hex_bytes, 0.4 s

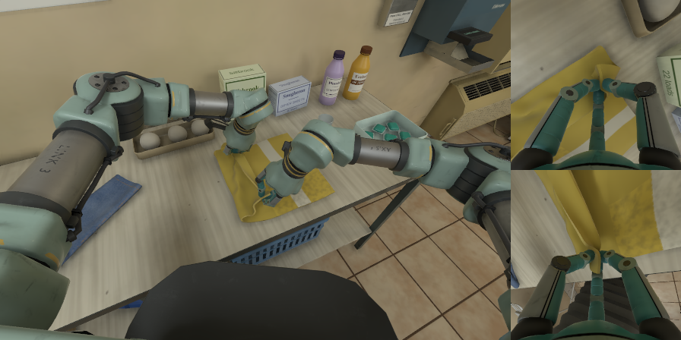R 27 523 343, -38 92 11, 75 37 -55, 0, tips 0 -9 147, 6 5 147, -4 5 147. L -75 531 522, -29 91 29, -34 -39 86, 6, tips 0 19 143, 5 3 146, -9 0 146. Base. Head 5 50. Camera 1451, 0 77 64, 100 0 0

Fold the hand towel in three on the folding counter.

8C98C38A88906C28E2AF380080080080080080080080080073B7B88897AB87681AC7C800800800800800800800800800800800800800800
